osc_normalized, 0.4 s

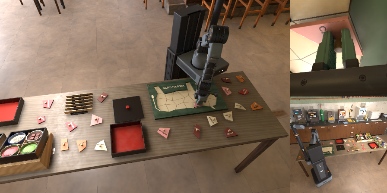R 289 -176 27, 1 1 -100, 90 -44 0, 13. Base. Camera 843 -962 1148, -55 32 -77, 51 86 0

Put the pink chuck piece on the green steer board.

[0.020, 0.006, -0.025, 0.000, 0.000, 0.000, 0.99, 0.000, 0.000, 0.000]
